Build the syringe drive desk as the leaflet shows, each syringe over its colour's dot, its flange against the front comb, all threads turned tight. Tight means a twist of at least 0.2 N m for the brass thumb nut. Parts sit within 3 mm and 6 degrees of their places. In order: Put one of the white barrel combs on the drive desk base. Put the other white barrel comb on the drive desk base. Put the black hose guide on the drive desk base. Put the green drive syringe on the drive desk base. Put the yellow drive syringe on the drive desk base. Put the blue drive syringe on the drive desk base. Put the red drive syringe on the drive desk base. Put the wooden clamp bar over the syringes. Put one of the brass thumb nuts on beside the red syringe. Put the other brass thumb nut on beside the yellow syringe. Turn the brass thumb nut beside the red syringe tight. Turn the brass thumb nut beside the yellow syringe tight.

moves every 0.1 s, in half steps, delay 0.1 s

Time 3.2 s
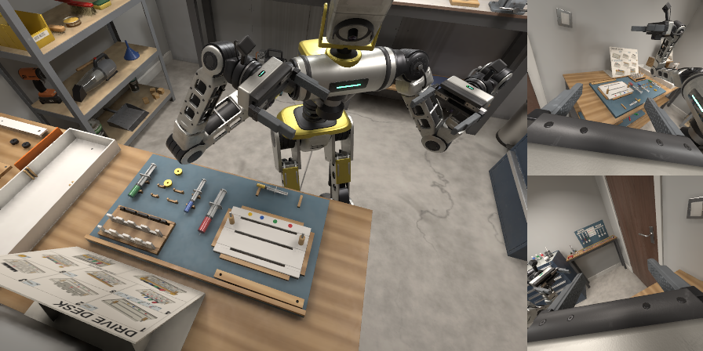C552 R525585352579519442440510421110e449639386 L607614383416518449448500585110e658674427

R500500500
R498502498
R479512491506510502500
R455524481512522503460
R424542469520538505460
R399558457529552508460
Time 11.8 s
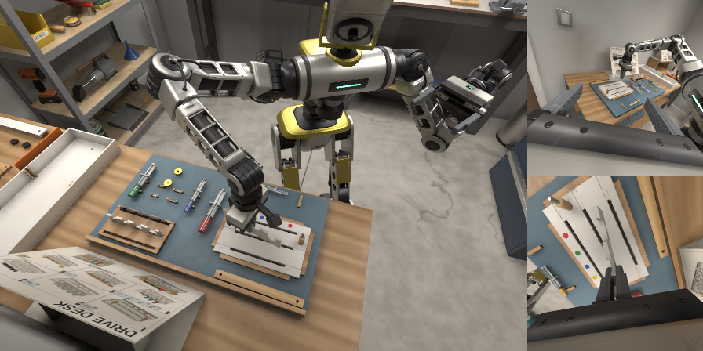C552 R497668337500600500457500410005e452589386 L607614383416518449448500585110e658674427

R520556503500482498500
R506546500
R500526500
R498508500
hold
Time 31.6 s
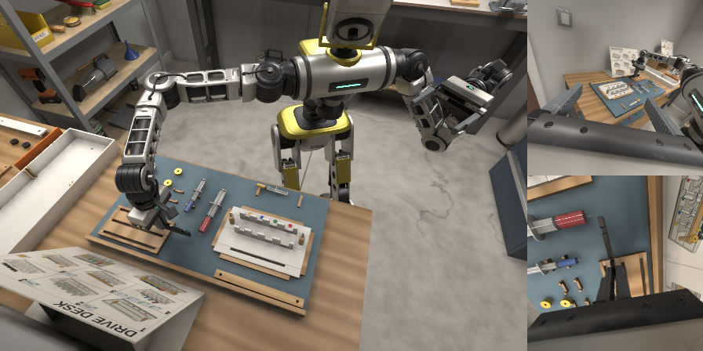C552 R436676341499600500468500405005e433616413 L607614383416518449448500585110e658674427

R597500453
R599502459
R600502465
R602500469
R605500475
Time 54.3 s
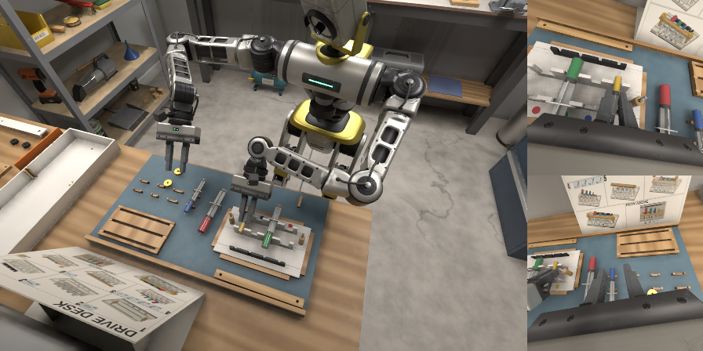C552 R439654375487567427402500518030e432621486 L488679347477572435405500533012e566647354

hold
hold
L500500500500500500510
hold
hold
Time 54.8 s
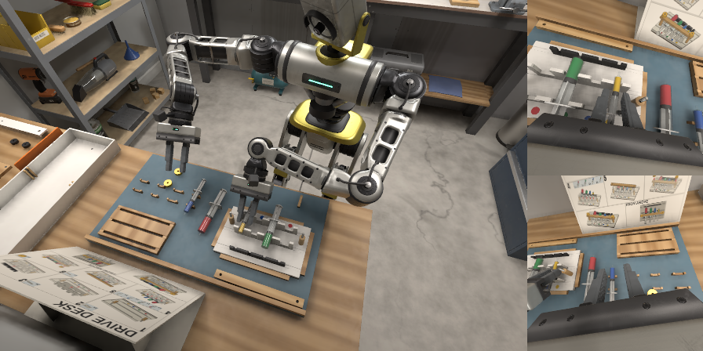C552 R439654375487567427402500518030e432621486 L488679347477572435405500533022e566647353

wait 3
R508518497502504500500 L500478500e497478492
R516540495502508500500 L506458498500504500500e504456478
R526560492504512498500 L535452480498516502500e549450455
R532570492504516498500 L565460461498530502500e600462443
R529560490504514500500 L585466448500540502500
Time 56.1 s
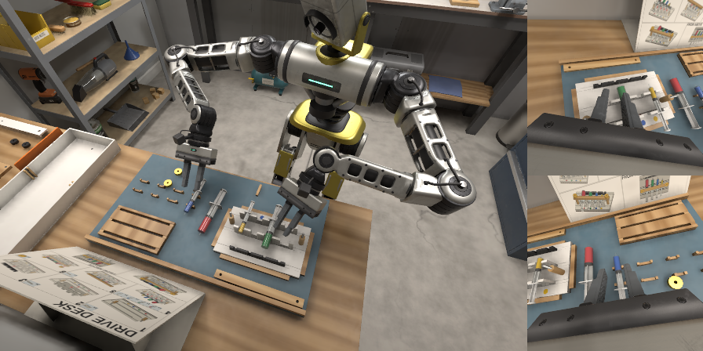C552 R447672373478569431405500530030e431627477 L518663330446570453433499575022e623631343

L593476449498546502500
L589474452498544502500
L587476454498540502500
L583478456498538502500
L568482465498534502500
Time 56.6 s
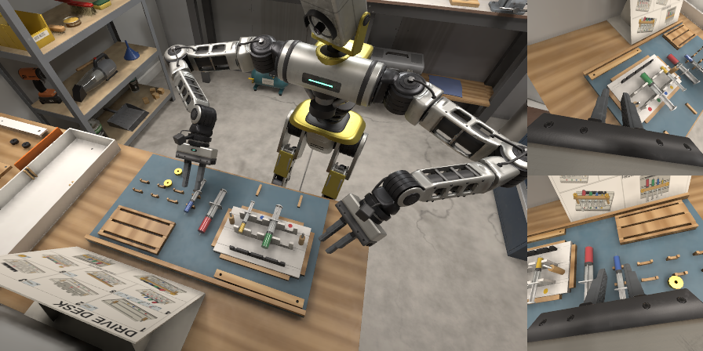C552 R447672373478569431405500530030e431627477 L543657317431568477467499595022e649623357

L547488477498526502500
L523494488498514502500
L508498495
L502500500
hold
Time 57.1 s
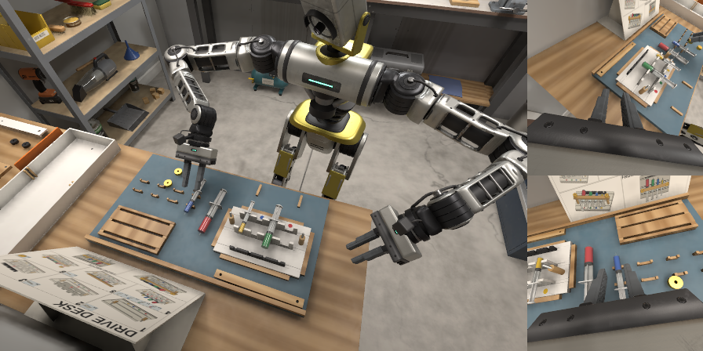C552 R447672373478569431405500530030e431627477 L552654312427567487482500598022e652622359

hold
R498512496
R495528492502500500500
R495544490
R495552488
R497548492
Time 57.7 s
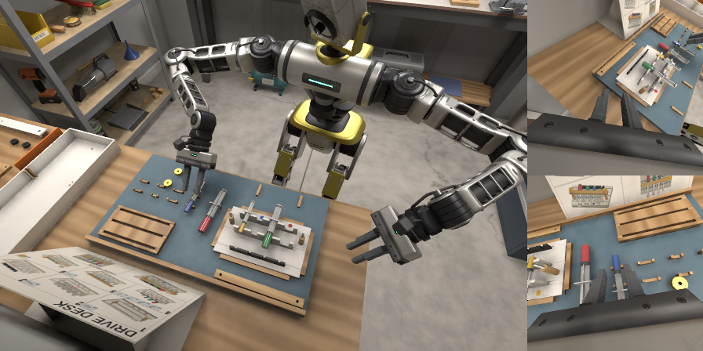C552 R446679371478570432405500530030e431631474 L552654312427567487482500598022e652622359

R500536498
R500520500
R500508500
hold
R500500500500500500470
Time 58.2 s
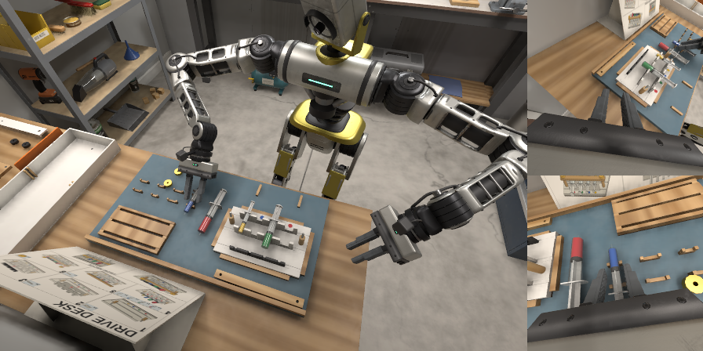C552 R446685370478570432405500530030e431633474 L552654312427567487482500598022e652622359

hold
hold
hold
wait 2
R500476500
R500448500
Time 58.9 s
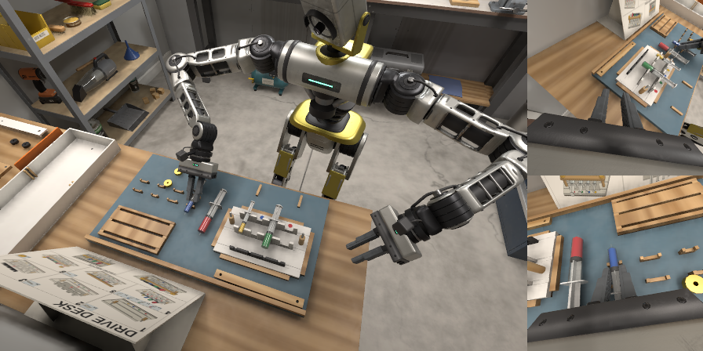C552 R446685370478570432405500530015e431632474 L552654312427567487482500598022e652622359

R504420500
R514408493e493464490
R541422477e495480458
R570450463e499502428
R587476452500502500500e507512399
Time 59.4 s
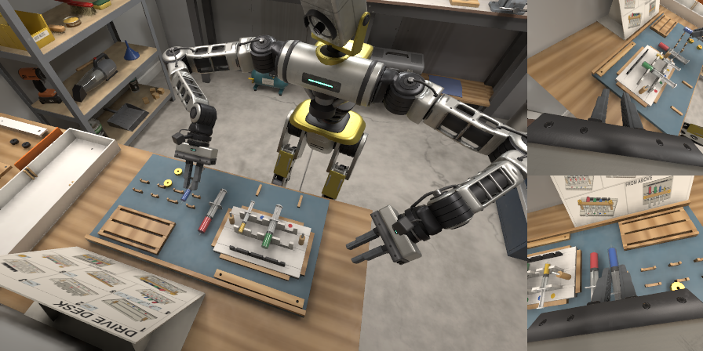C552 R452665367478570432405500530015e430627466 L552654312427567487482500598022e652622359

R595492449e514514391
R597500449e524518390
R597500449e536518389
R597500447500502500500e546514389
R597502447e555512394
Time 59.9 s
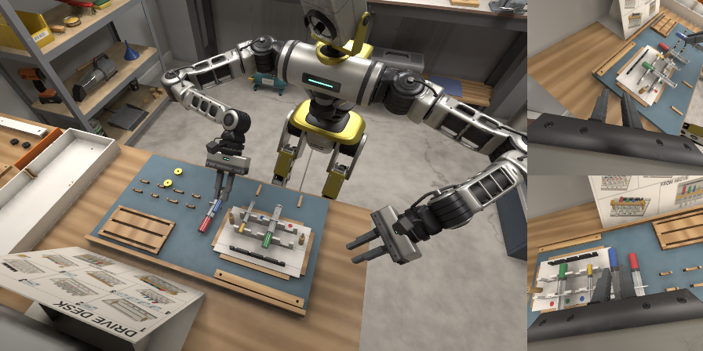C552 R477663354478570432405500531015e438631436 L552654312427567487482500598022e652622359

R593510451e560510406
R581520458
R550532474
R517540491
R500528500
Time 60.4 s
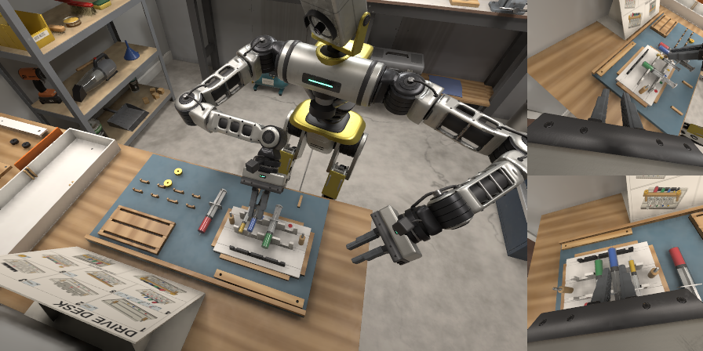C552 R497669343477570433405499532015e450636420 L552654312427567487482500598022e652622359

hold
hold
R500500500
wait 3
R500514500
R500528500500502500500
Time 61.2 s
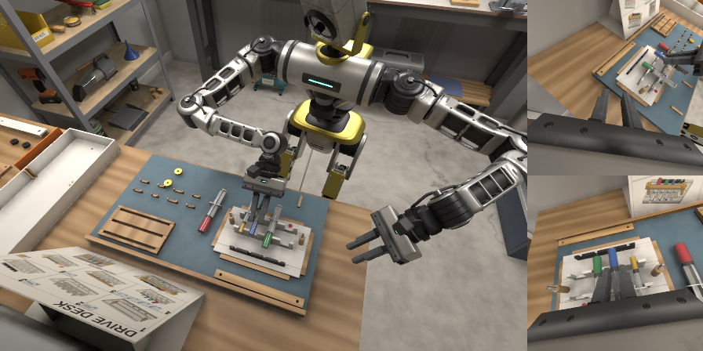C552 R497671343477570432405500532015e450637421 L552654312427567487482500598022e652622359

R500532500
R500526500
R498522498
R498516496
R498508496
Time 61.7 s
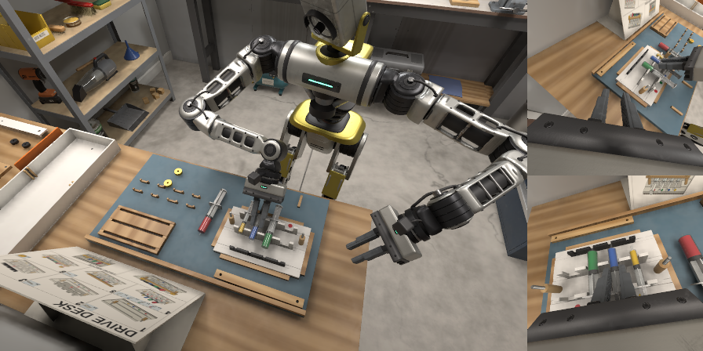C552 R497678343476570433406500533015e450641422 L552654312427567487482500598022e652622359

R500502498
hold
hold
R500500500500500500510
hold
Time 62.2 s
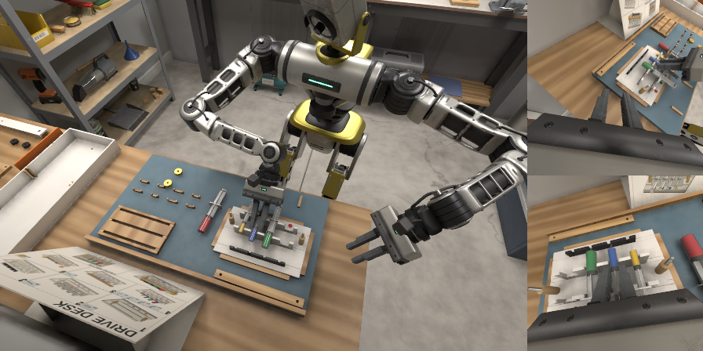C552 R496679343476570433406500533021e451641422 L552654312427567487482500598022e652622359

hold
hold
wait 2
R500480500 L497502492506484496500
R498458502 L495504484509464491520
R486440507 L494506476513448487500e481490481
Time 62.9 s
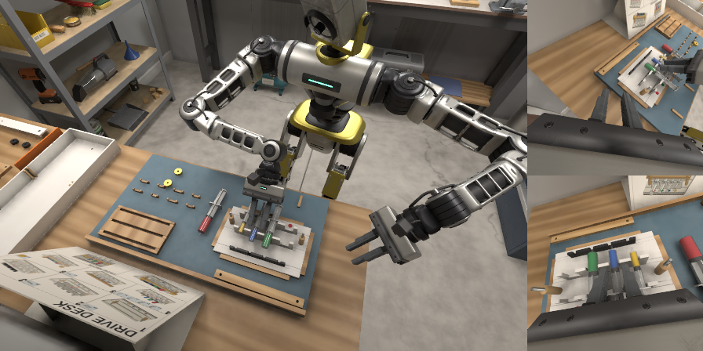C552 R496675343476570433406500533025e450639421 L551655311431570481470497595028e651622358

R475434514502500498514 L494508470517434485500
R450458524504500498500e462468537 L494508468519426483500
R426494535506502498500e452482561 L494508470521424483500
R415516542508502497500e449490578 L496506470521422485500
R415522544508502497500 L496508472521422487500
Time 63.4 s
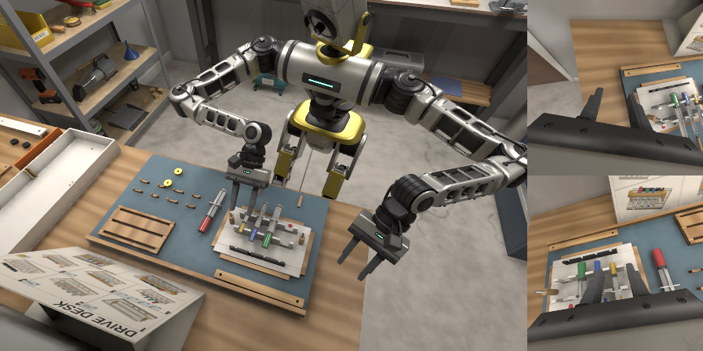C552 R481667350477573436406500534039e440632433 L550657303464584459417492555042e637620348

R417524542506502498500 L496508474521422489500
R421522540506500498500 L494508476524422492500
R436518532506500500500 L492508478524422496500
R457512523504502500500 L491506479524422500500
R477506512 L489506481524422506500
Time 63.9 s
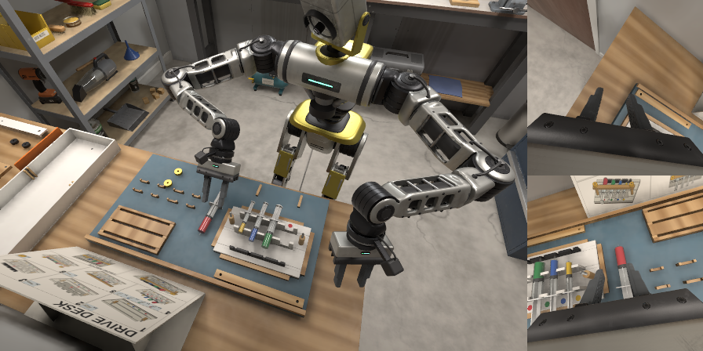C552 R463672360478576440406500535039e433632451 L548659296499594466402493483042e616619340

L489506483525424508500
L487508483523424510500
L485506481521424513500
L485506481521424515500
L485504481519428515500
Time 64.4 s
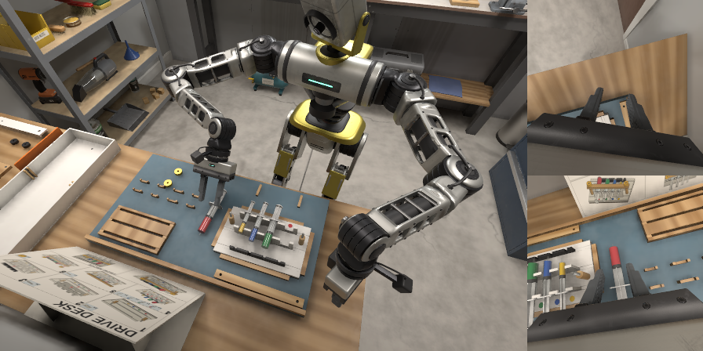C552 R462673360477577440406500535039e433632452 L544660291504599490439494421042e600619338

L487504487517442511500
L489502491513460507500
L494500494504478504500
L498500498500492502500
hold
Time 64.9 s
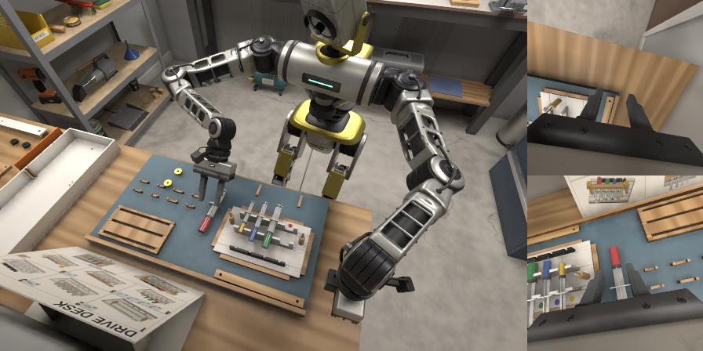C552 R462673360477577440406500535039e433632452 L542661289500600500468500405042e593619338

hold
hold
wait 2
R498518494
R497536490
R495548488500502500500
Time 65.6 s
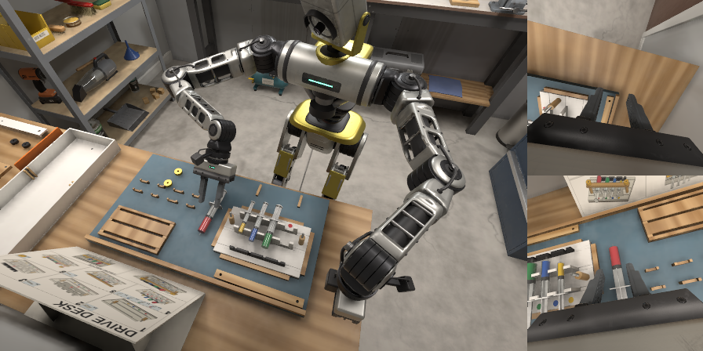C552 R461676359477577440406500535039e433633452 L542661289500600500468500405042e593619338

R495550490
R498546494
R500534498e502506498
R500518500e500498498
R500504500
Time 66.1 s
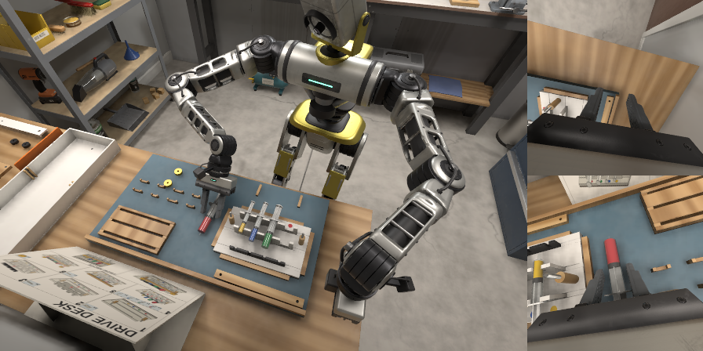C552 R461687357477577440407500536039e434637451 L542661289500600500468500405042e593619338

hold
R500500500500500500461
hold
hold
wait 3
R500476502
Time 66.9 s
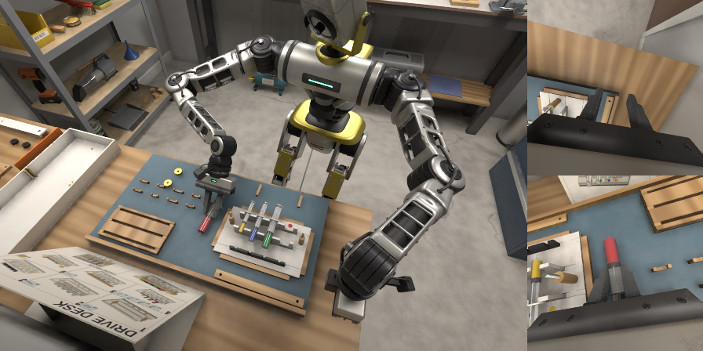C552 R461687358477577440407500536023e434637451 L542661289500600500468500405042e593619338

R500448500
R504420498
R512408495
R541424485
R572452473
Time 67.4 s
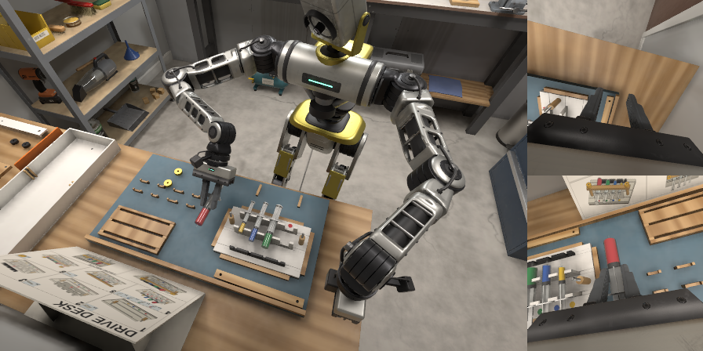C552 R463669357477576440407500536023e434630447 L542661289500600500468499405042e593619338

R592482464500498500500e532498416
R598500461e542500411
R600508461500498500500
R602510461
R602510463500498500500
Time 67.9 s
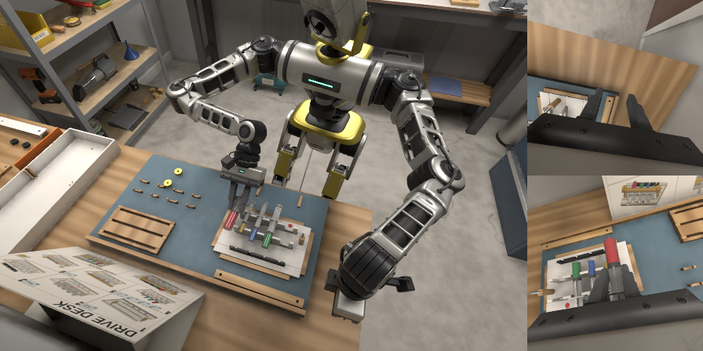C552 R488666347478577440406500534023e446631423 L542661289500600500468500405042e593619338

R602510463498496500500
R602510463
R594512465
R566518475
R537524485
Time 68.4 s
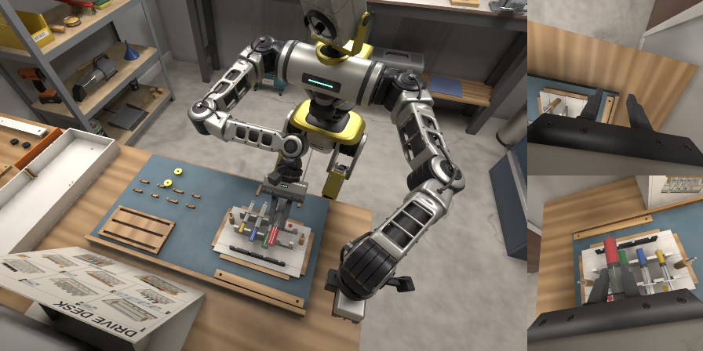C552 R515669337479576439406500533023e465634406 L542661289500600500468500405042e593619338

R514516495
R504504498500498500500
R500500500
hold
hold
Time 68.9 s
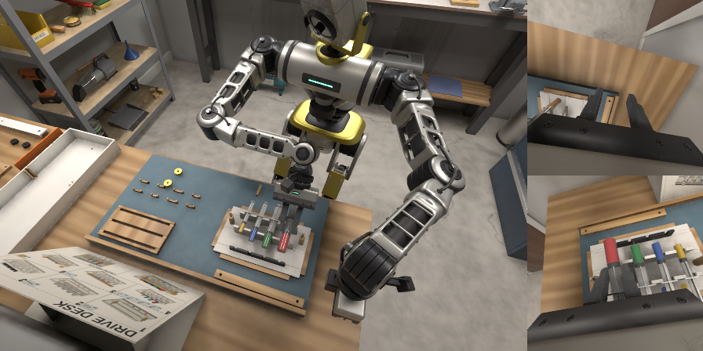C552 R518672336479576439405500532023e467635406 L542661289500600500468500405042e593619338

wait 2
R500514500
R500526502
R500532502
R500528500
R500522496
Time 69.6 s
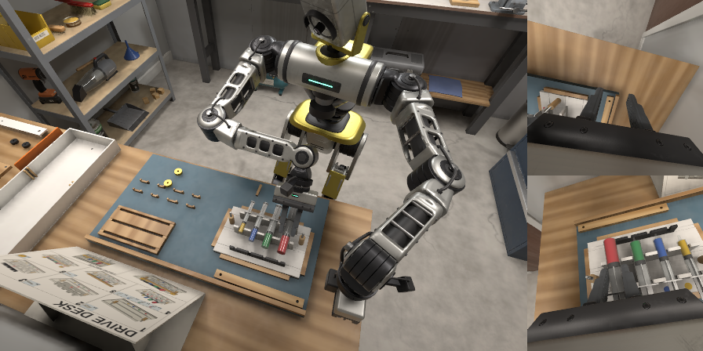C552 R518678336479576439405500532023e467638407 L542661289500600500468500405042e593619338

R500516496
R498508496
hold
hold
hold
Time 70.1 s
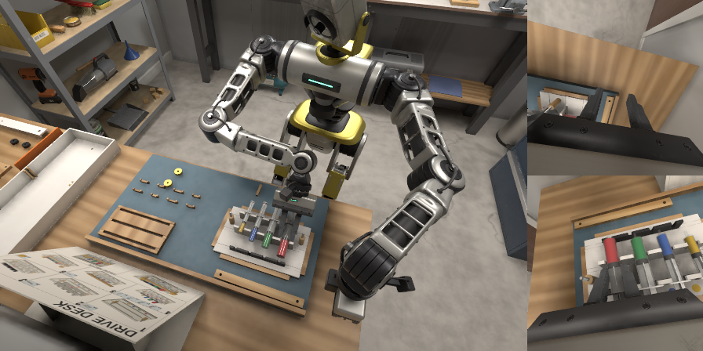C552 R517680336479576439405500532023e467639407 L542661289500600500468499405042e593619338

R500500500500500500510
hold
hold
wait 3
R500476500
R496452498
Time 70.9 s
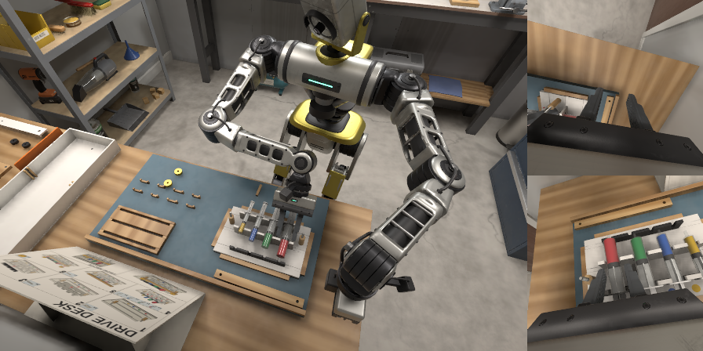C552 R517680336479576439405500532033e467638407 L542661289500600500468500405042e593619338

R467446490504500498500
R436454478506500498467
R412474470508500497500
R403492467510500497500
R397502465510500497500
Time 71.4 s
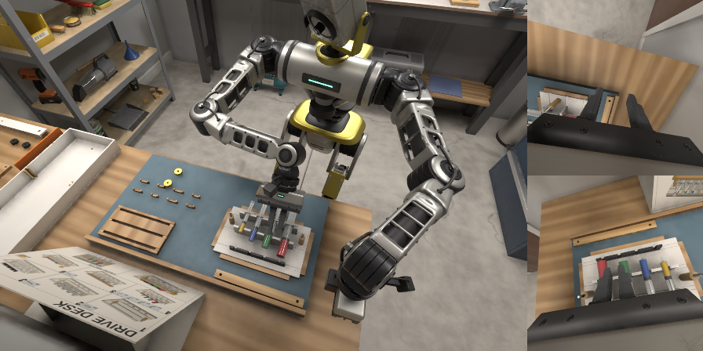C552 R503669331481580443405500532000e459632410 L542661289500600500468499405042e593619338

R397502465508500495500
R397502465508500495500
R397502467508500497500
R397504467510500497500
R406506468508500497500
